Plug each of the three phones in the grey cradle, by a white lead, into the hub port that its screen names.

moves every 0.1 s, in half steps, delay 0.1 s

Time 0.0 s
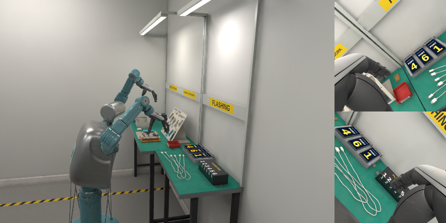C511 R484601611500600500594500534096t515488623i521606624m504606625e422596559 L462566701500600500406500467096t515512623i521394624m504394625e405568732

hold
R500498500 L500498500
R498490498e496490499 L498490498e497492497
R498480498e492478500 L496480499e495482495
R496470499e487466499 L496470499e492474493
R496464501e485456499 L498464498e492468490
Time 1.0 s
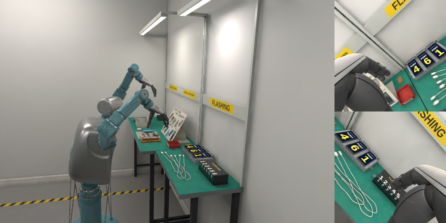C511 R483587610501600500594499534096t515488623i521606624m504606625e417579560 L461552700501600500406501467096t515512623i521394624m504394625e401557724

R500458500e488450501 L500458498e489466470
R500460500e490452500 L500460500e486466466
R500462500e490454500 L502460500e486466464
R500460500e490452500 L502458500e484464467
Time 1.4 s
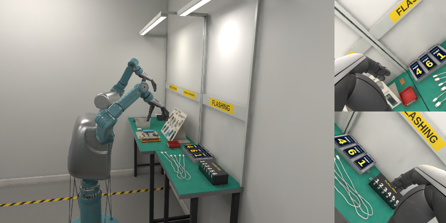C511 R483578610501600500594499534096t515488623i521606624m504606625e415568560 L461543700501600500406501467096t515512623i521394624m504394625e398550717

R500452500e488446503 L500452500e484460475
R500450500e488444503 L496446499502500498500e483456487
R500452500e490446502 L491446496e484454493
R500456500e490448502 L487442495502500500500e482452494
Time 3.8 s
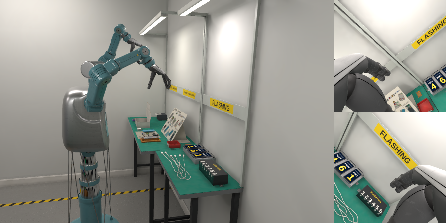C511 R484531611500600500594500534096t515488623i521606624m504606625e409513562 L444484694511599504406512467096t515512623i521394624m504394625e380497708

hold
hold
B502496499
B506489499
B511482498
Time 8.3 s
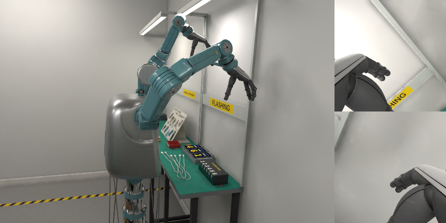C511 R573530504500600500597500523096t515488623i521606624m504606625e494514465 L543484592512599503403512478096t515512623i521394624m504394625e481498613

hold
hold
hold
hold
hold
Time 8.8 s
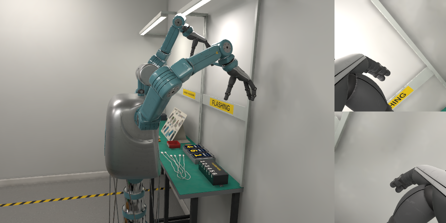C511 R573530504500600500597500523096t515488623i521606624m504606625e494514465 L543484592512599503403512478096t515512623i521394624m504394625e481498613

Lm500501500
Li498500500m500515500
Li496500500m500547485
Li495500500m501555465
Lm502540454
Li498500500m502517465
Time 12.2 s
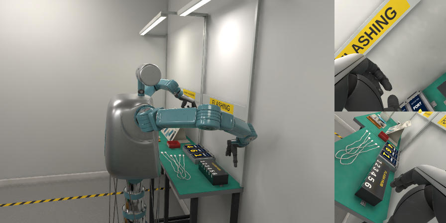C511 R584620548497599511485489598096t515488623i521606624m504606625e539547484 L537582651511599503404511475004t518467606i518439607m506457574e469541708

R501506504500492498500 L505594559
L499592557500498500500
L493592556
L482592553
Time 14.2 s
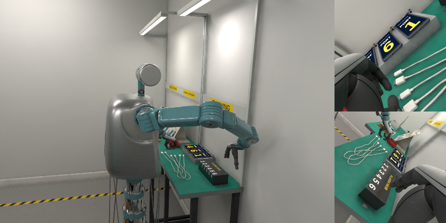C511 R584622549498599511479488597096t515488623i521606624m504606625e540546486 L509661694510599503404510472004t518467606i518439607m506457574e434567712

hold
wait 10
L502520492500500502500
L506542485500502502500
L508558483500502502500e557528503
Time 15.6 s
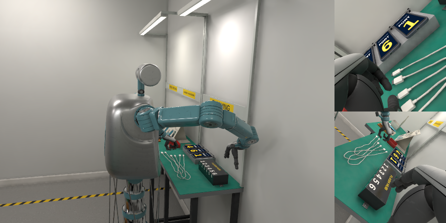C511 R584622549498599511479488597096t515488623i521606624m504606625e540546486 L510663693509600503404510473004t518467606i518439607m506457574e436567712

L506560485500502502500e547532501
L502548490
R498500500 L501532496
L500516498
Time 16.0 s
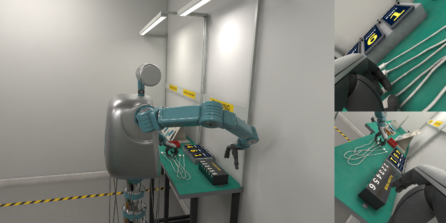C511 R584622549498599511479488597096t515488623i521606624m504606625e540546486 L511675690508600503404509474004t518467606i518439607m506457574e447574713

L500506500
Li500500501
hold
hold
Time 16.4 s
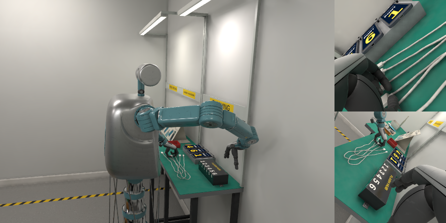C511 R584622548498599512479488597096t515488623i521606624m504606625e540546486 L511675690508600503404509474004t518467606i518439608m506457574e447574713

Lt500500501
Li499499501
hold
Lt500499500i500501500
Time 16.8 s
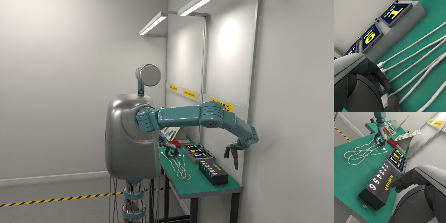C511 R584622548498599512479488597096t515488623i521606624m504606625e540546486 L511675690508600503404509474004t517467606i518439608m506457574e447574713

Lt500495500i501505500
hold
Lt500496500i500505500
Li500505500
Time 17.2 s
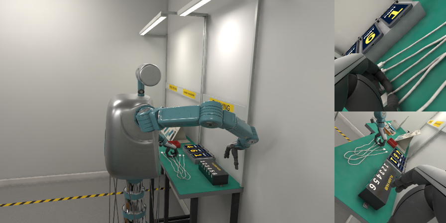C511 R584622548498599512479488597096t515488623i521606624m504606625e540546486 L511675690508600503404509474000t517464607i519444608m506457574e447574713

Lt500498500i500505500
Lt500498500i501505499
Lt500500499i500500499
Lt501497498i501504498m500500499
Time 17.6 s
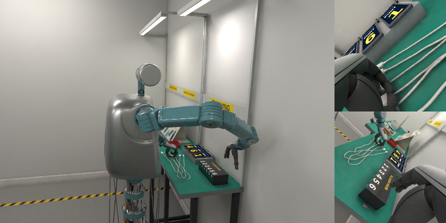C511 R584622548498599512479488597096t515488623i521606624m504606625e540546486 L511675690509600503404509474000t517463607i519447608m506457574e447574713

Li501505497m500500498
Lt501496498m500500497
L500486498500510502500t501495497i501506497m500500497
L501468494500524502500m500500497
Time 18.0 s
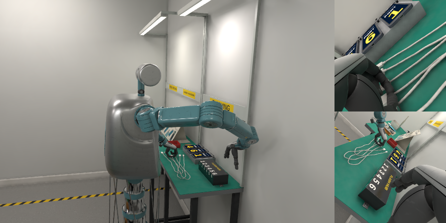C511 R584622548498599511479488597096t515488623i521606624m504606625e540546486 L511675690508600503404509474000t518463606i519448608m506457572e447574713

L511466480500534500500t500494497i501506496m500500497
L517478461498538500500t500496498i501505497m500500497
L523490446498540500500m500500497
L526496440498540500500m500500497
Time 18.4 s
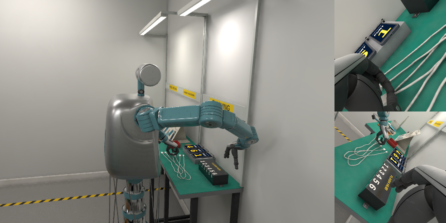C511 R584622549498599511479488597096t515488623i521606624m504606625e540546486 L514670682508600500400508503000t518462606i520448608m506457567e445571713

L527500438498538500500m500500497
L527500438499538498500
L529498437499540498500m500499498
L529498437498540500500
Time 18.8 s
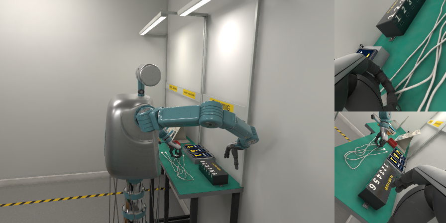C511 R584622549498599511479488597096t515488623i521606624m504606625e540546486 L520669669509600496405509531000t518462606i520448608m506456564e453573713

L529498437498540500500
L527498436498538500500
L527498438498538500500
L529500439500540500500
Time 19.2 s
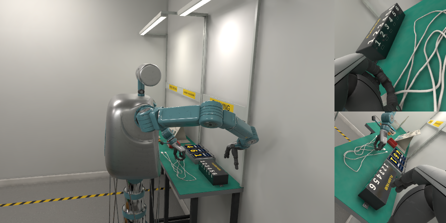C511 R584622549498599511479488597096t515488623i521606624m504606625e540546486 L525669657508599493416510553000t518462606i520448608m506456564e463574711

L529500437500540498500
L527498436498538500500
L527498438498538500500
L529498439498540500500
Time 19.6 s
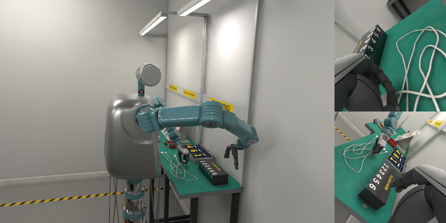C511 R584622549498599511479488597096t515488623i521606624m504606625e540546486 L531669644506599491435511575000t518462606i520448608m506456564e480572706

L527498438498540500500
L526498442498538500500
L531500456499534498500
L536502469500526498500m500499499e542506462
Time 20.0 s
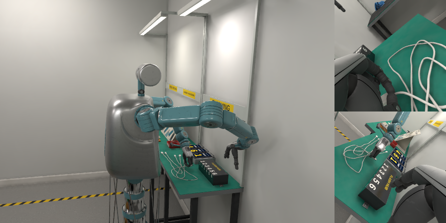C511 R584622548498599511479488597096t515488623i521606624m504606625e540546486 L538669631503599488462512592000t518462606i520448608m506456564e498570694

L534502485500516500500t500494497i500506496
L531502499t501493497i501507496
L520502503
Lt501496498i501505497
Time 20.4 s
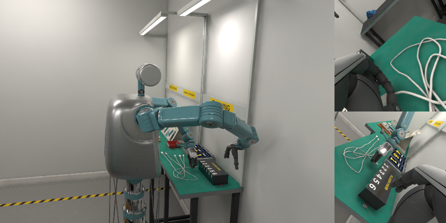C511 R584622549498599511479488597096t515488623i521606624m504606625e540546486 L543669629502599488469512594000t518462606i520448608m506455563e502571690

Lt500496498i499505497
hold
hold
L501500502500492500500
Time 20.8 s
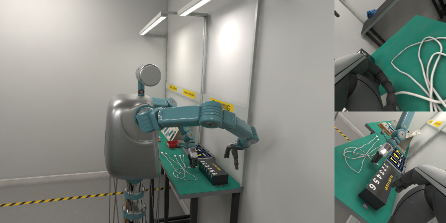C511 R584622549498599511479488597096t515488623i521606624m504606625e540546486 L544669629503599488468512594000t517462606i520448608m506455563e502572690

L505500505498482500500
L505500505499484498500
hold
hold
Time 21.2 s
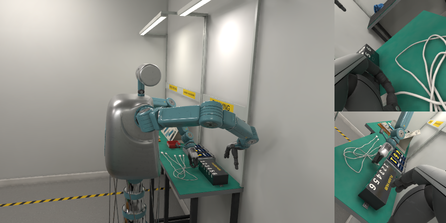C511 R584622549498599511479488597096t515488623i521606624m504606625e540546486 L544669630505599487460513591000t517463606i520448608m506455563e500573692

hold
L503502495
R500500500 L508504492
L510502494
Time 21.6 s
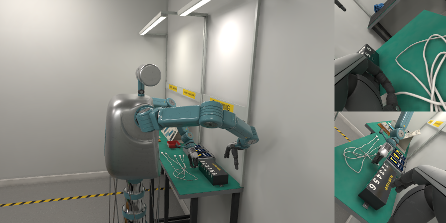C511 R584622549498599511479488597096t515488623i521606624m504606625e540546486 L545670629505599487460513591000t517463606i520448608m506455563e500573691

L508500500
L508500502
L508500502
L508498502
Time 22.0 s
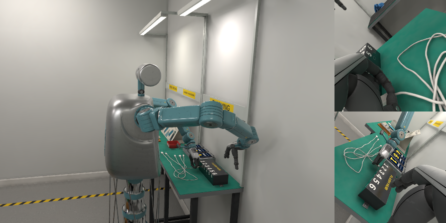C511 R584622549498599511479488597096t515488623i521606624m504606625e540546486 L547670629505599488460513591000t517463606i520448609m506455563e501573690

L508496502
L512494503
L513494505t501494498i501506496
L515496506t500493497i501507495
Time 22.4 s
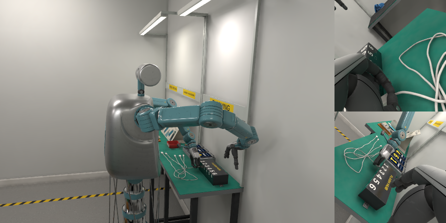C511 R584622548498599511479488597096t515488623i521606624m504606625e540546486 L548669629504599487460513591000t518463606i520448609m506455563e502573690

L519498508t500492496i501508494
L522498509t500491496i501509494
L524498510t500490495i501510493
L525498508500498500500i500510493
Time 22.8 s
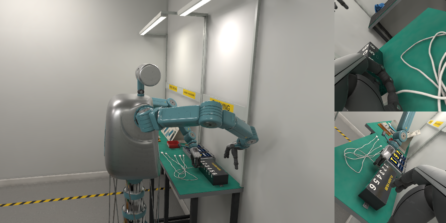C511 R584622548498599511479488597096t515488623i521606624m504606625e540546486 L550669630504599487461513591000t519462606i521449608m506455563e502573689

L521498507
L521498507500498498500
hold
L515498506
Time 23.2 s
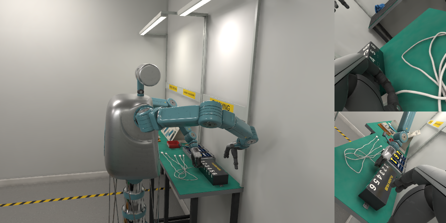C511 R583622548498599512479488597096t515488623i521606624m504606625e540546486 L550669630503599486461514591000t519463606i519449608m506455563e503573689

L509498504
L501498502
L496498499
hold
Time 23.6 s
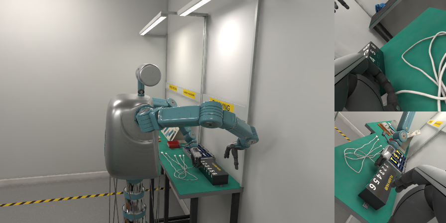C511 R584622548498599511479488597096t515488623i521606624m504606625e540546486 L549669630505599487460514591000t518462606i519449609m506455563e502573689

L498500500
Lt501493497i502508495
Lt500495498i501505496
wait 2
L498500500
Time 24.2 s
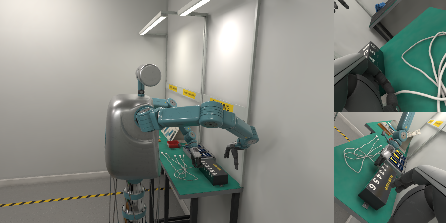C511 R584622548498599511479488597096t515488623i521606624m504606625e540546486 L549669630504599487460514591000t517462606i519448609m506455563e502573690

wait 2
Lt501494497i501507495
Lt502493497i502508495e490512508
Lt501492496i502509494e483520512
L496500499t501491495i502510493e480522514
Lt502490495i501510493e481520512
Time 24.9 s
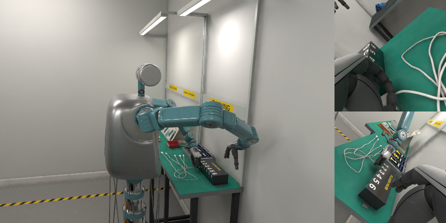C511 R584622549498599511479488597096t515488623i521606624m504606625e540546486 L549669630504599487460514591000t517462606i520448609m506455563e499576692

Lt502490495e481522510
Le479524510
Le479528510
Le477532509
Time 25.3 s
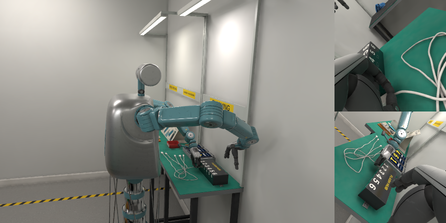C511 R584622549498599511479488597096t515488623i521606624m504606625e540546486 L549669630504599487460514591000t517462606i519448609m506455563e495581694

Le473536508
Le472538506
Le470540503
hold
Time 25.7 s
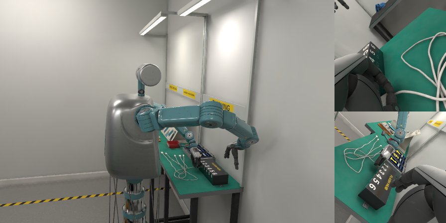C511 R584622549498599511479488597096t515488623i521606624m504606625e540546486 L549669630504599487460514591000t517462606i519448609m506455563e491587695

hold
hold
Le494510501
Le486522499
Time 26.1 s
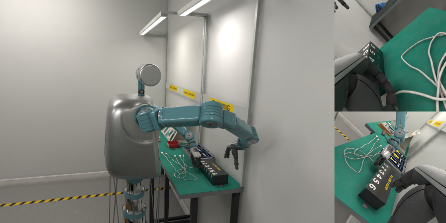C511 R584622548498599512479488597096t515488623i521606624m504606625e540546486 L549669630504599487460514591000t517462606i519448609m506455563e489590695

Le480530497
Le477536495
Le475538492
Le476538490
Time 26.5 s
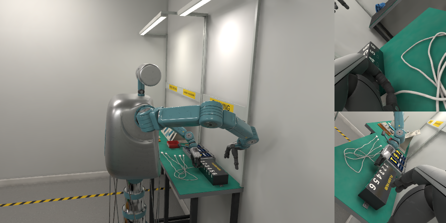C511 R584622548498599511479488597096t515488623i521606624m504606625e540546486 L549669630504599487460514591000t517462606i519448609m506455563e484597694

Le476538488
Le476540486
Le477540482
Le483530486
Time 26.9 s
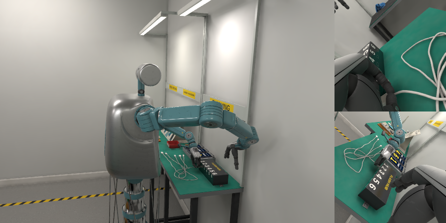C511 R584622549498599512479488597096t515488623i521606624m504606625e540546486 L549669630504599487460514591000t517462606i519448609m506455563e479606691

hold
hold
hold
Lt502492496i502507494m500500502
Lt501499498i500499497m500502506
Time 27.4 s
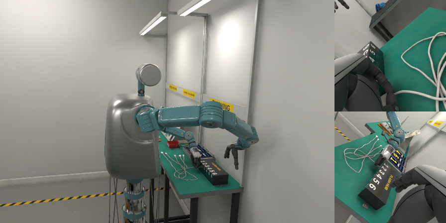C511 R584622549498599511479488597096t515488623i521606624m504606625e540546486 L549669630504599487460514591000t517462606i519448609m506455563e478607690

L498500500t501504500i499492499m500501508
Lt500506501i498491500
Lt500506502i498492501m500500503
Lt500502501i499497500m500500502
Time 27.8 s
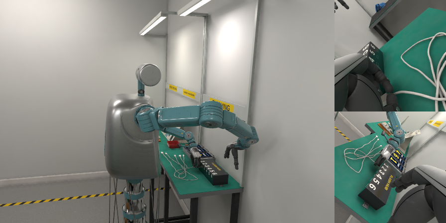C511 R584622548498599511479488597096t515488623i521606624m504606625e540546486 L549669630504599487460514591001t517465606i519442608m506456570e478607690

Lm500500502
L500498500m500500502
L495484503500490500500m500500502
L488466509500478500500
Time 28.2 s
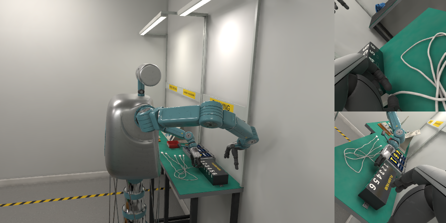C511 R584622548498599511479488597096t515488623i521606624m504606625e540546486 L548668630505599487458514590004t517467607i518439608m506456573e477607691

L479464530500470500500
L475474554501464502500
L473486574501462502500
L473492582501462502500
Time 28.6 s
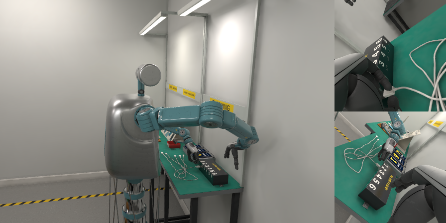C511 R584622548498599512479488597096t515488623i521606624m504606625e540546486 L544662640507599490437512576004t517467607i518439608m506456574e466601700

L472494584501462502500
L475496582501462502500
L476498577501466502500
L478500567501470502500e448488511
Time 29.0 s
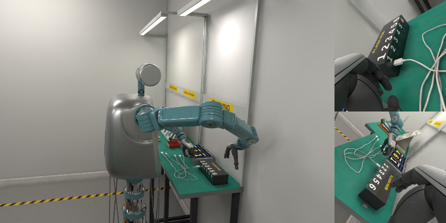C511 R584622548498599512479488597096t515488623i521606624m504606625e540546486 L539661656508599492420511559004t517467607i518439608m506456574e457596705

L482500560502472500500e440522492
L479502563502470500500e430546476
L478502571501468502500e428552465
L476500579501466502500e432550458
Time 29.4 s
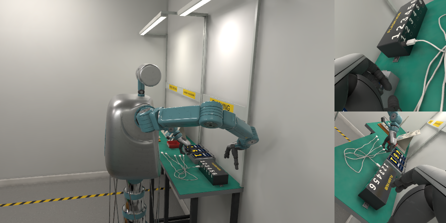C511 R584622548498599512479488597096t515488623i521606624m504606625e540546486 L534661669508600494409510540004t517467607i518439608m506456574e444598704

L474500584503462503500e439552453
L475500580503460503500e449558443
L477500573503460503500e464564432
L483500558503462503500e484574418
